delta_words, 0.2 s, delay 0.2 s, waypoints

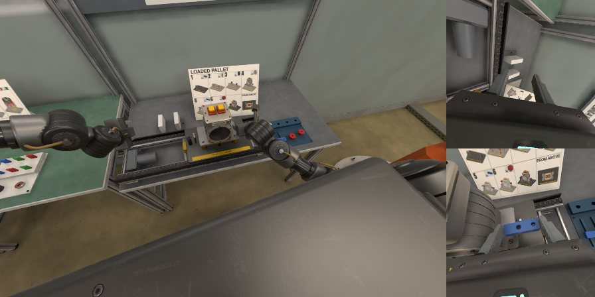R 93 545 480, -18 64 74, 97 0 24, 73. L -393 487 406, -18 64 75, -15 -77 62, 50. Base. Camera 739, 0 84 54, 100 0 0

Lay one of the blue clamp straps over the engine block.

R left 2 down 10 away 24 tipaway 0 close 10 L left 1 near 1 B500500500
